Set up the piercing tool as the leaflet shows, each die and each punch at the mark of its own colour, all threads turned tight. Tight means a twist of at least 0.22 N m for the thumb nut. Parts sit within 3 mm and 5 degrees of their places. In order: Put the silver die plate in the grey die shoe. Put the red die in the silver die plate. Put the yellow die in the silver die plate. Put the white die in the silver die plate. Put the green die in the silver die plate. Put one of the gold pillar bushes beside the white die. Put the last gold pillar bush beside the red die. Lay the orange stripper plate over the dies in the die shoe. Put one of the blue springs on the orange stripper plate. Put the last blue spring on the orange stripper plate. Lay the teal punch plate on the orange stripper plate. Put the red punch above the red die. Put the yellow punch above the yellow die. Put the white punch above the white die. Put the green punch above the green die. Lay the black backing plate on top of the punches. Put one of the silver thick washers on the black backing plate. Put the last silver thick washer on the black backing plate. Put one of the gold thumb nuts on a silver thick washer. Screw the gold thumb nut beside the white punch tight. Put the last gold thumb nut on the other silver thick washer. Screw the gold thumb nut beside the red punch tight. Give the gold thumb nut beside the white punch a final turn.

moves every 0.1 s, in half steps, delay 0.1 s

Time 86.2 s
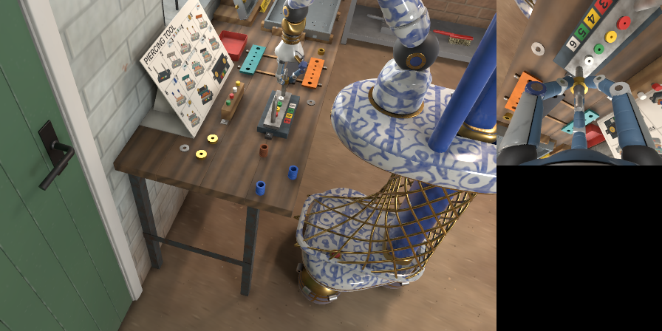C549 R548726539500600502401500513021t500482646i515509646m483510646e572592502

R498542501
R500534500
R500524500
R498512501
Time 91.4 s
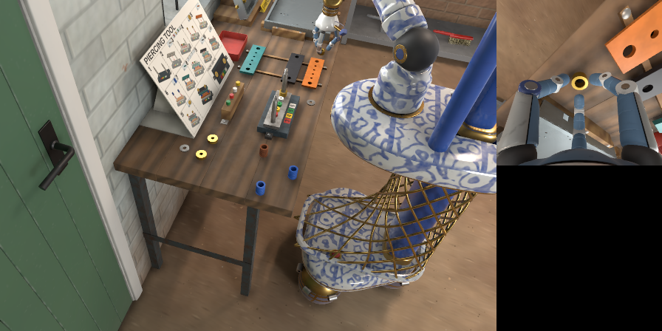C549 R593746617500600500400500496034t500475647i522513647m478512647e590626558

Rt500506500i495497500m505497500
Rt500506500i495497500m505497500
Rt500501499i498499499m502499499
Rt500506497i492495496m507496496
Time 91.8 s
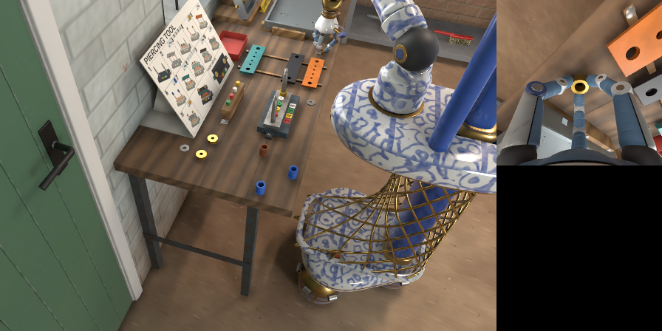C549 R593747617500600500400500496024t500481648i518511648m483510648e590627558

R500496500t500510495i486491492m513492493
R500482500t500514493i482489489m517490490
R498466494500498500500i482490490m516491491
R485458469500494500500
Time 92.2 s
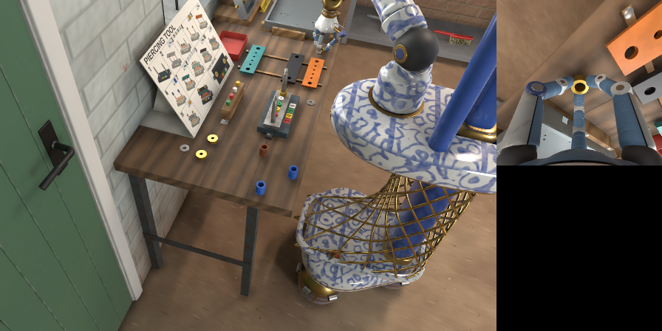C549 R593746617500600500400500496021t500482646i517510647m484508646e591626558

R472454443500494500500i483490491
R462456425499494498500
R457462414497492499500
R456464410498492501500
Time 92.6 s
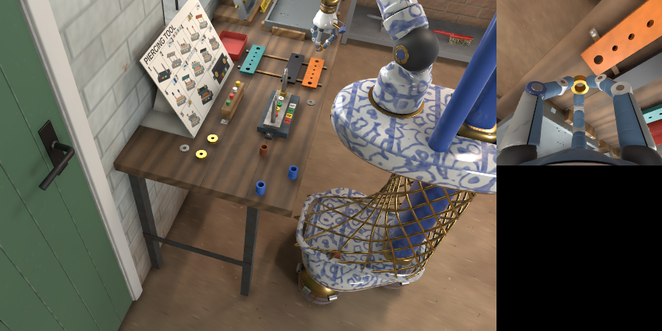C549 R588736606500600501400500491021t500482646i517510647m484508646e588614549

R456462410498494501500
R456462410497494499500e478450431
R456462410497492499500i483489490m516493491e479454429
R456462410497492499500
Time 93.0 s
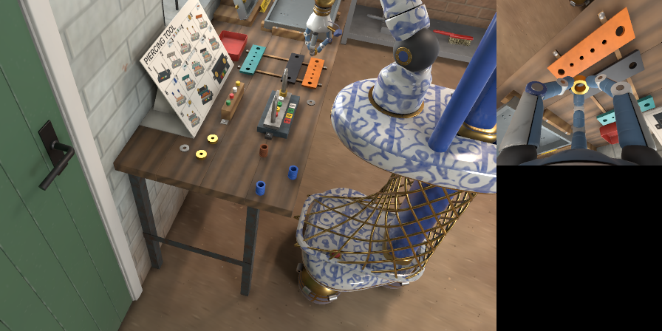C549 R578728586500600501401500486021t500482646i517510647m484508646e584601535

R456462410497492499500
R457462412500494500500
R457462412500494500500
R456462410497492499500
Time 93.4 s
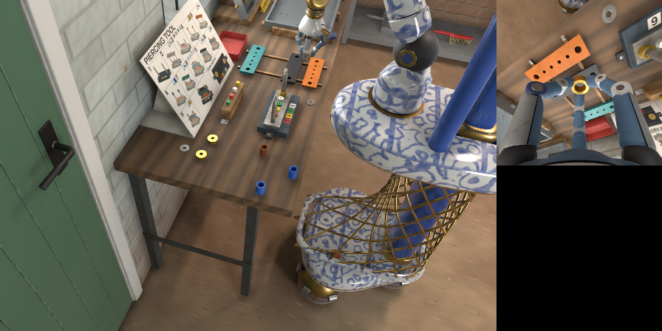C549 R568720567500600501402500481020t500482646i517510647m485509646e582591519

R456462410497492499500
R457462412497494499500
R458462411498494501500
R457462412500492500500
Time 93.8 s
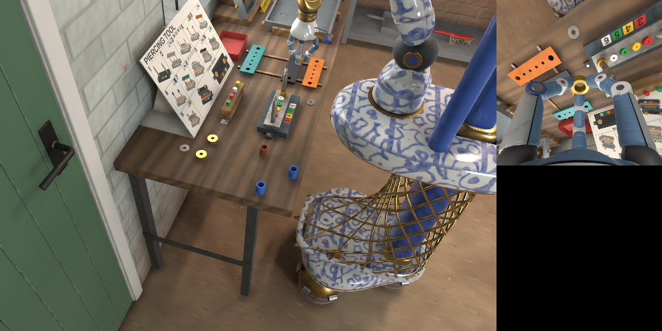C549 R558711547500600501403500476020t500482646i517510647m485509646e585584504

R457462412500492500500
R457462412497494499500
R457462412497494499500
R457466412498492501500
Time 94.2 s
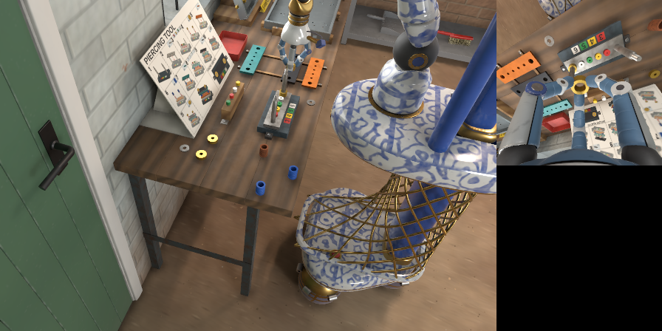C549 R548703527500600501404500471020t500482646i517510647m485509646e592580493

R459474413498492501500e508494468
R465506426498492501500e482504473
R471538445498492501500
R484546472498494501500
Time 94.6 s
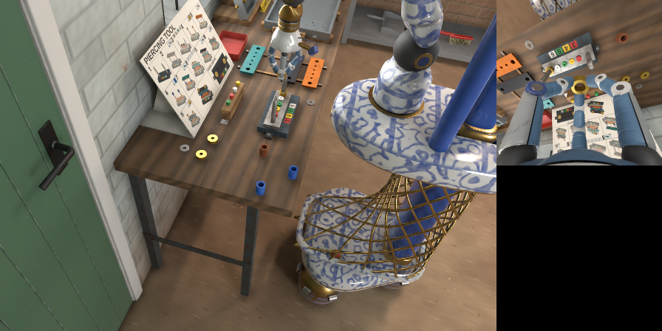C549 R539699509500600500406500465020t500482646i517510647m485509646e593579486

R496538491500496500500
R501520497500498500500
R500506500
hold
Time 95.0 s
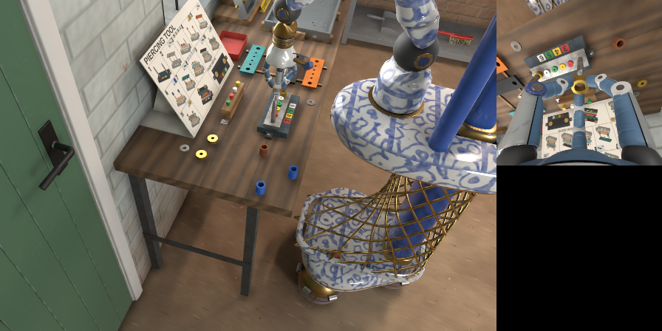C549 R537707505500600500408500462020t500482646i517510647m485509646e586581485

hold
Rm515493492
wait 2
R498512501496500500500
R498526501493500499500
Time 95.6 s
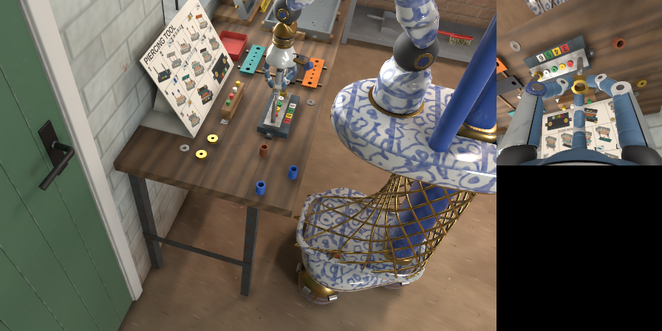C549 R537707505500600500408500462021t500482646i517510647m485509646e586581485

R498528501
R500526500
R500526500
R500528500
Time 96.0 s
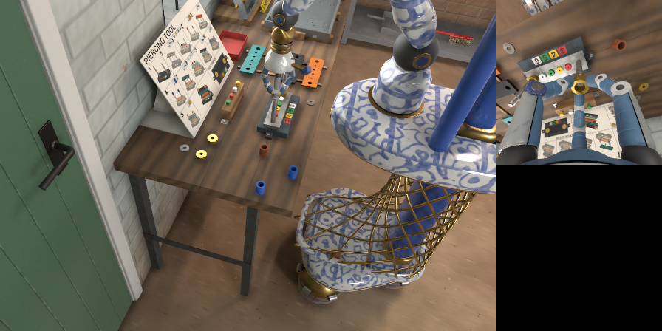C549 R537713505501600497408500462021t500482646i517510647m485509646e580584487

R500528500
R500532500
R500544500
R499554498
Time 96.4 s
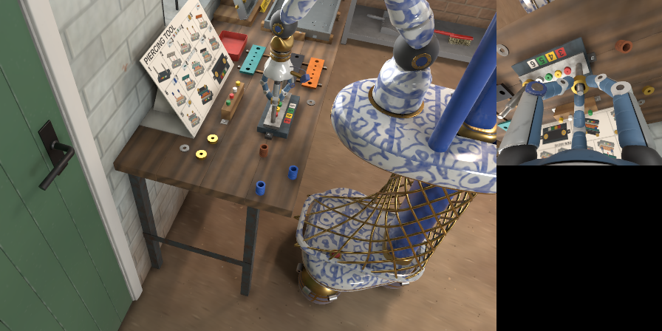C549 R537720505501600497408500462021t500482646i517510647m485509646e575587488

R500554500
R500550500
R498540501498500501500
R498528501
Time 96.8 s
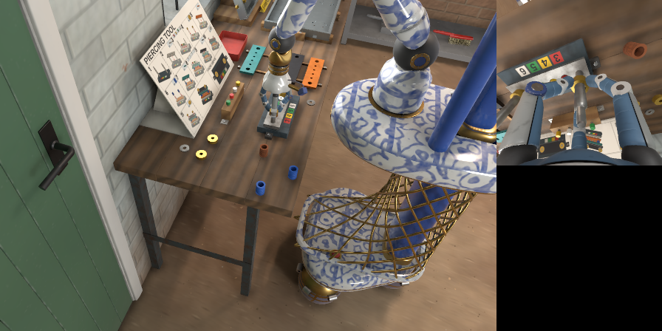C549 R537732505501600498408500462021t500482646i517510647m485509646e566594491

R500514500
R499504498
hold
hold
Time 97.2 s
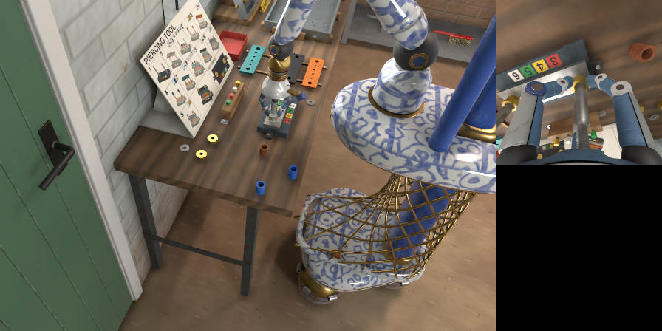C549 R537736505501600497408500462021t500482646i517509647m485509646e563597494

R500500500t500506498i491494496m508497497
R500502500t500501500i499500500m501500500
Rt500499500i501500500m499500500
Rt500499500i501501500m499501500
Rt500498499i501501499m498501499
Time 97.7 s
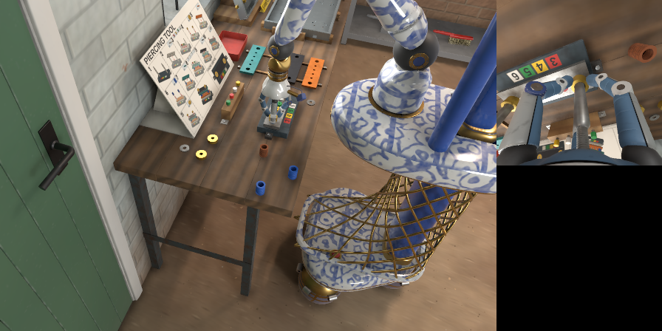C549 R537736505501600497408500462024t500480647i519510647m483509646e563597494

R500496500t500498499i502501499m498502499
R500482500t500494500i504502500m496503500
R500466500t500495500i503502500m496503501
R502452499
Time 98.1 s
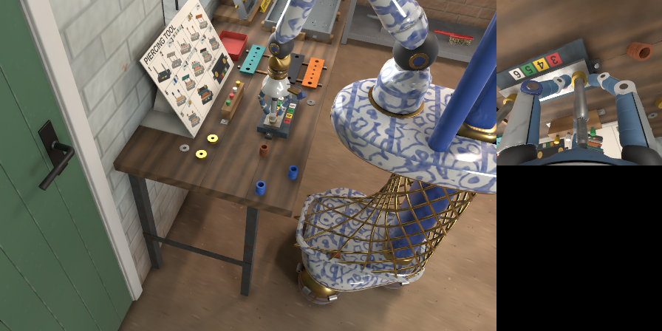C549 R537733505501600497408500462031t500476646i522512647m480512646e564596493

R503444501t500499500
R501442502m499500500
R500440500502500499500m499500500
R500440500e545472477
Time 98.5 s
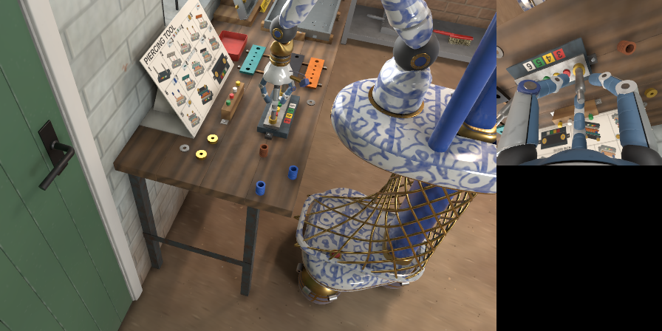C549 R537721505500600497408499462035t500474646i523513647m478513647e573589490

R501440502t500497500i502502500m497502500e544474481
R504438509500506500500t500492500i507505500m492504500
R510440520500512500500t500487500i512507500m488507500
R526464546502516499500t500484500i515508500m485508500
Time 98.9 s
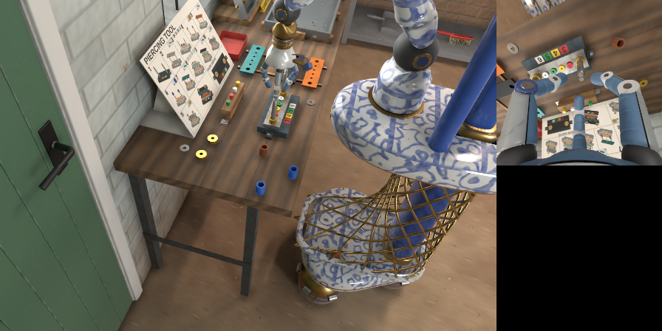C549 R538707506500600497406499465046t500469647i526515647m474515647e584582486

R538490575501520497500t500484500i515508500m485509500
R544506590499520498500t500489500
R547514591500518500500
R546516589502518499500
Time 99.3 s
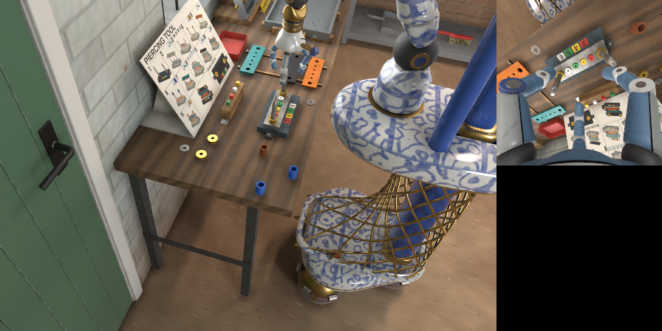C549 R546705523500600497402499478081t500451647i542524647m458524647e589580491

R546514589502518499500i501501500
R546514589502518499500
R546514589502518499500
R544514590502518499500
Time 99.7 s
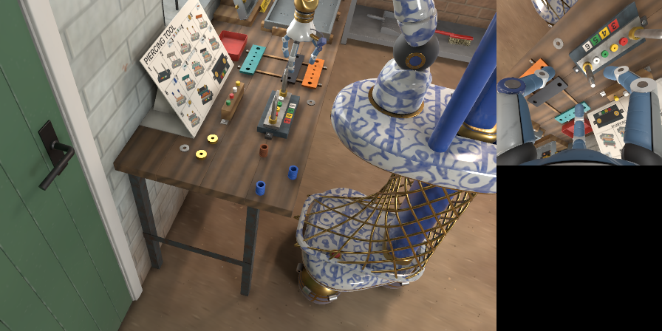C549 R557708542500600497400500492083t500450647i543525647m457525647e587582500

R546516589502518499500
R546518589502518499500e485524547
R545522587503520501500e483528553
R541536583504520500500e484534561
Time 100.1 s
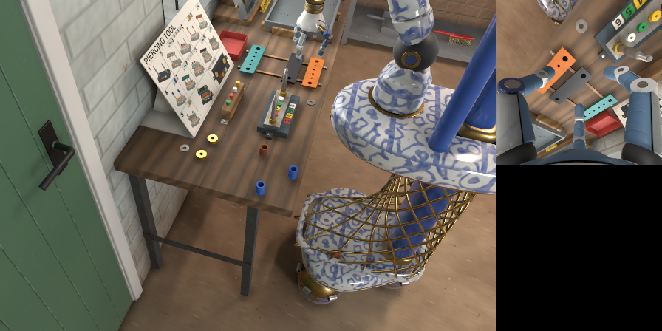C549 R567712562500600498400500506084t500450647i543525647m457525647e584587511

R539550577504520498500
R532566565502520499500
R525578550503518501500
R516580532503514501500
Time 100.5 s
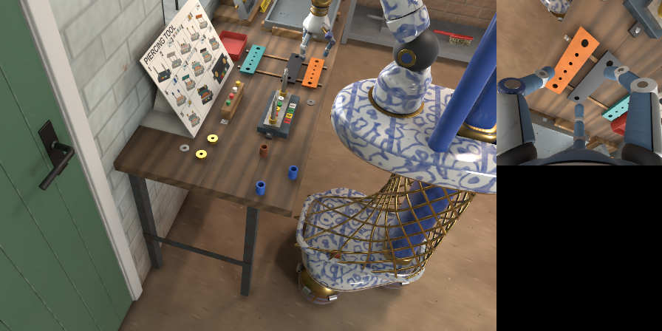C549 R575725578500600499402501521084t500450647i543525647m457525647e580596526

R508574518503512501500
R503558507503508501500
R501540502501506502500
R499520498
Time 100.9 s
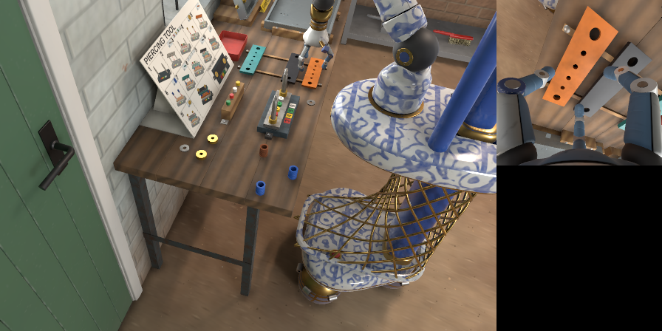C549 R577740582500600500404500529084t500450647i543525647m457525647e578607538

hold
hold
hold
hold
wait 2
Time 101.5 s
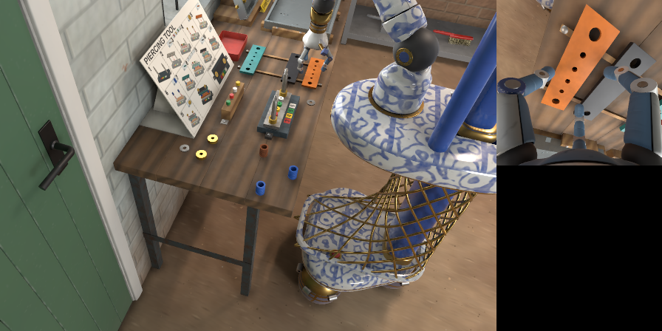C549 R577741581499600500405500530084t500450647i543525647m457525647e578609539

R504512500
R508522499t500503500i498499500m502499500
R504524500t500505500i496497500m504497500
R502520499t500505500
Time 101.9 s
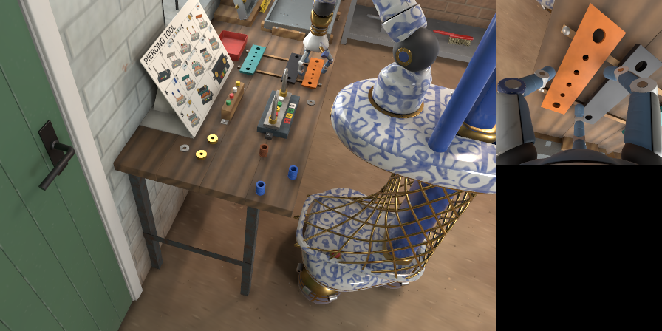C549 R578744581500600500405500530082t500452647i542525647m457525647e579610541

R500512500t500505500i496498500m504497500
R500504500502500499500t500499500i495498500m504498500
Rt500499500i495498500m505498500
R498502501i496497500m501500500
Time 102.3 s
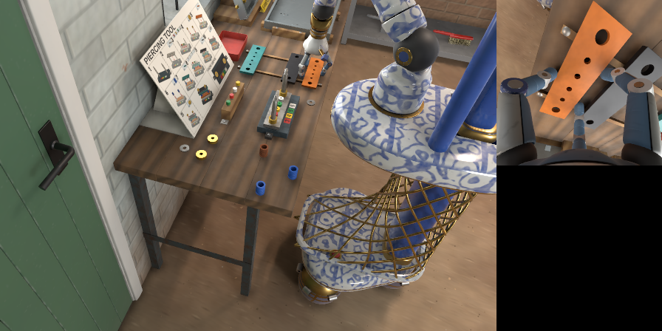C549 R578747581500600500405500530073t500454647i538522647m462522647e579612542

R500504500i496497500m499500500
Ri496497500
R500502500i496497500
R500504500i495496500
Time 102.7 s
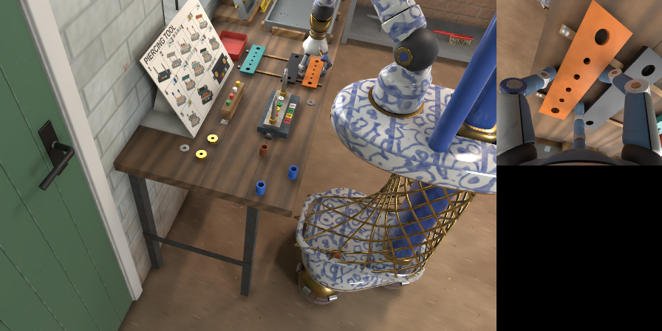C549 R578747581500600500405500530071t500453647i534521647m462522647e578612542

hold
Ri495496500
Ri495495499
Ri495495499
Ri495495499
Rt500504499i495495498m505498499
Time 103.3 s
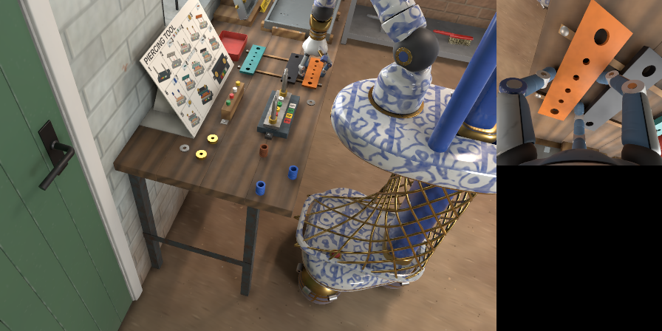C549 R578748581500600500405500530069t500452647i529519647m462522647e578613543

Rt500512498i487490495m514492497
Rt500520496i480486490m522487493
Rt500522496i479484490m520487493
Rt500525495i483483492m514487495
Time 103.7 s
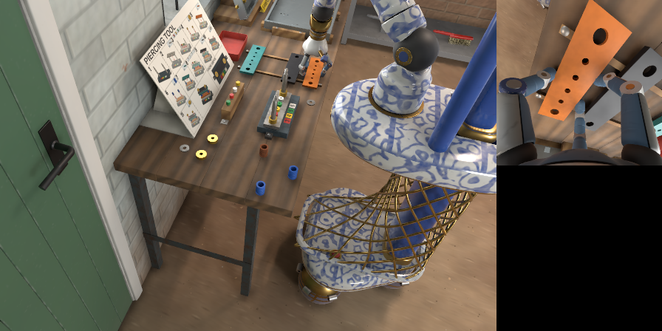C549 R578748581500600500405500530057t500453646i522518645m472519645e578613543

Ri490483494m507488497
Rt500523495i495482495m505487497
Ri496481495m504486497
Ri496480495m504485497
hold
Ri497479495m503485497
R502496499
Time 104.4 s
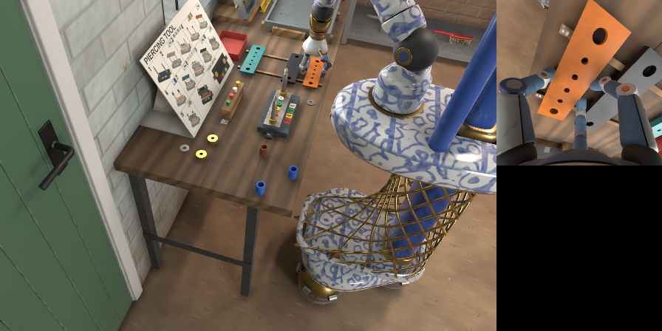C549 R578748581500600500405500530049t500453647i516516644m478517644e578613543

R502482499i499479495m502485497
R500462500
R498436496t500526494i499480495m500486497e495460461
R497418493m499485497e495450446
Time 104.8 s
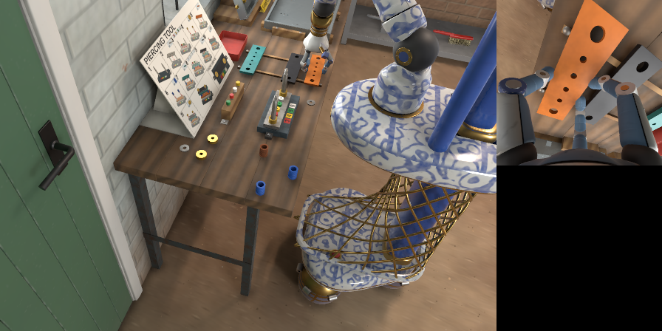C549 R578742581500600500405500530050t500451647i517514645m478515644e579610541

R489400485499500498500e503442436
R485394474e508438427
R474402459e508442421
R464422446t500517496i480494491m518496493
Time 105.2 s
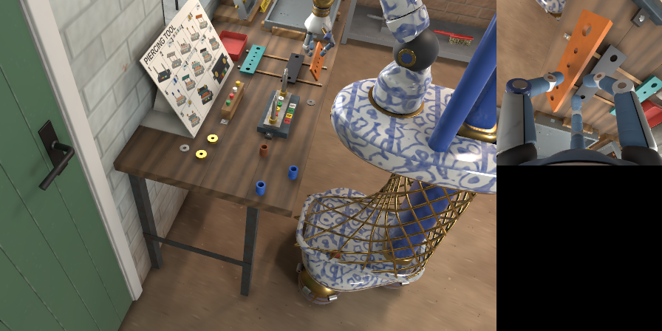C549 R575721577500600501405500530031t500472643i517500642m476504643e580597527

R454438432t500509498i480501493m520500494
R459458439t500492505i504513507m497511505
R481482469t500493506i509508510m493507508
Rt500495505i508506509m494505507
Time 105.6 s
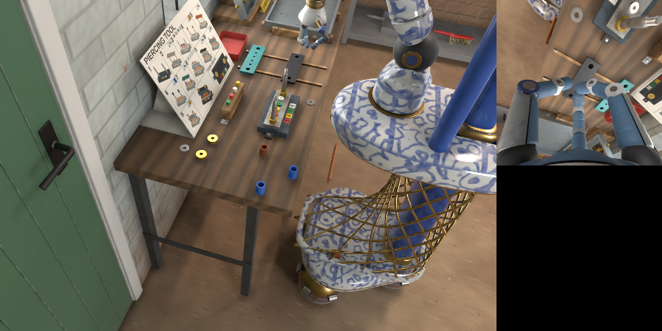C549 R567709564500600501405499530016t500476644i507503641m486507642e582587511

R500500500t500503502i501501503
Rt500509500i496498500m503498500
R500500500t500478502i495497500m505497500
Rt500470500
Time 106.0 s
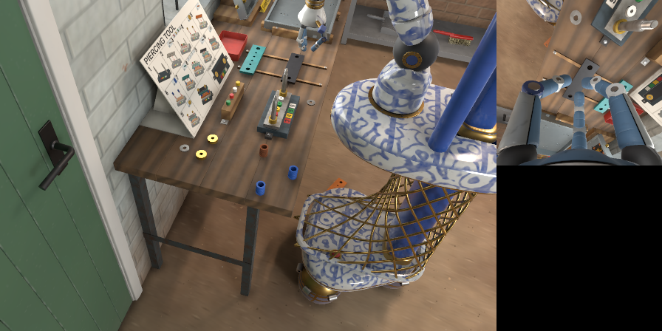C549 R567709564500600500405500530019t500478647i510506647m484509647e582587510

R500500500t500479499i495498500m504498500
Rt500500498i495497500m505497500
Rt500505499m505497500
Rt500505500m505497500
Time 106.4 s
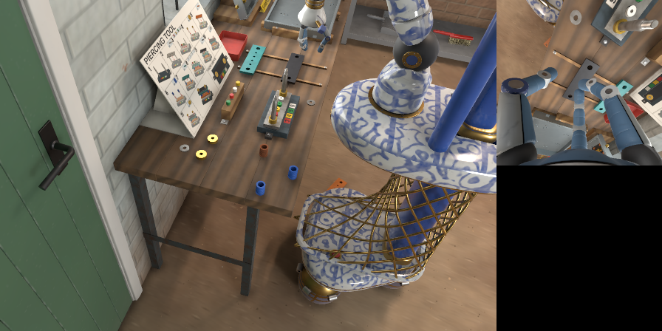C549 R567709564500600500405500530026t500456647i505503647m489506647e582587510

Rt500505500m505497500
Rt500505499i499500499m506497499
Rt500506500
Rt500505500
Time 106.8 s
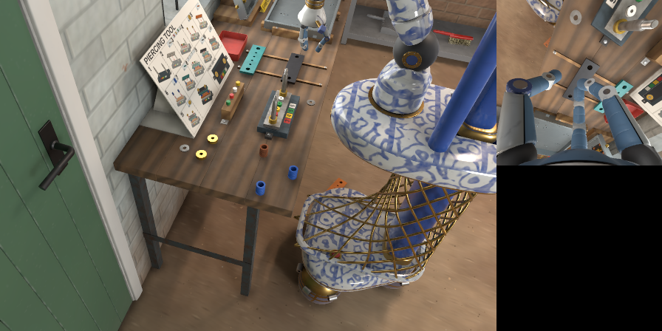C549 R567709564500600500405500530019t500462646i505501647m493504648e582587510

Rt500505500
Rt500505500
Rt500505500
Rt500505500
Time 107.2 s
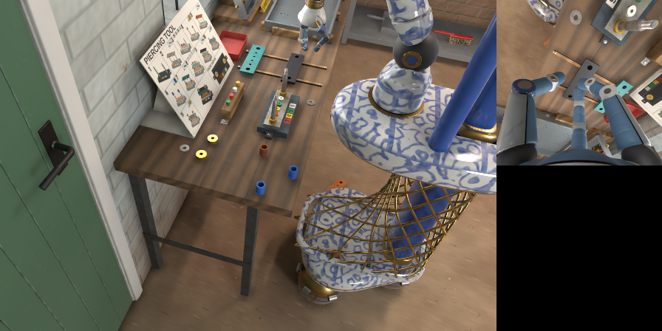C549 R567709564500600500405500530014t500469647i506501647m493504648e582587510

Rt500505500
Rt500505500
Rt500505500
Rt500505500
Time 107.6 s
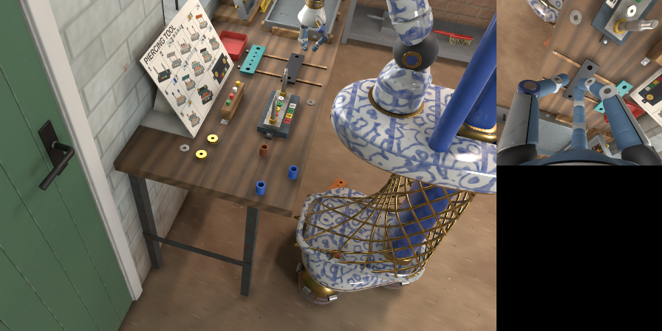C549 R567709564500600500405500530010t500474647i506501647m493504648e582587510

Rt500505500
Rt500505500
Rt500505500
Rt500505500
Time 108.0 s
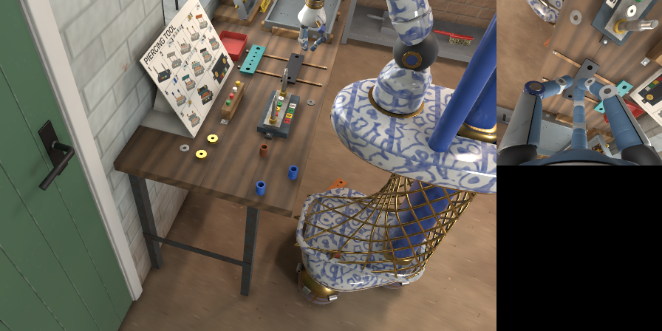C549 R567709564500600500405500530006t500481647i506501647m493504648e582587510

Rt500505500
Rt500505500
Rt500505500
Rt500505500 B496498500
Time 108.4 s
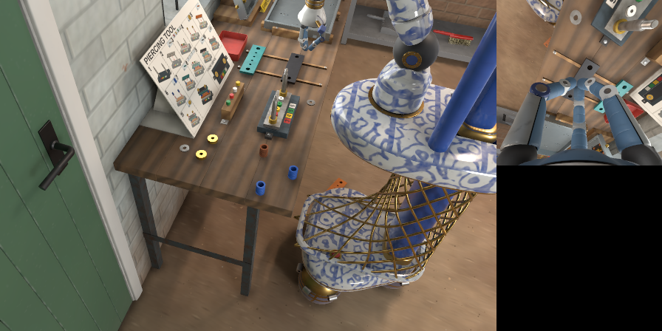C549 R567709564500600500405500530002t500487647i506501647m493504648e582587510

Rt500506500 B488494500
Rt500506500 B479490500
Rt500505499 B472486500
Rt500505497i493497496m507496496 B466483500
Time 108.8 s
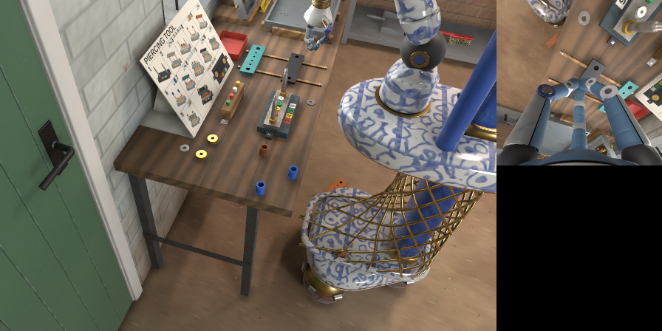C549 R574709565500600500405500530000t500491648i506503648m493504648e588587511

Rm508495496 B460480500
B456478500
B453477500
B452477500
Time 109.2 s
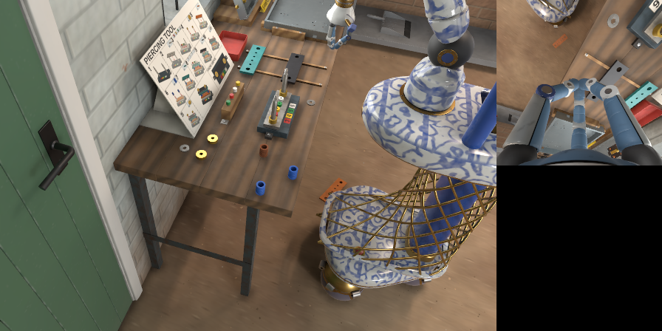C549 R594709568500600500405500530000t500492647i506503647m494504648e607587514

B452476500
Rm506496496 B454477500
B457479500
B461481500
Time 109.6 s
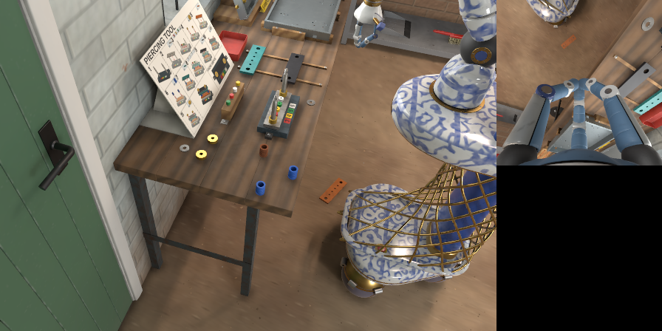C549 R617709572500600500405500530000t500492647i506503647m494503648e630587518

Ri494497497 B466483500
B473487500
B481491500
Rm506496497 B490495500
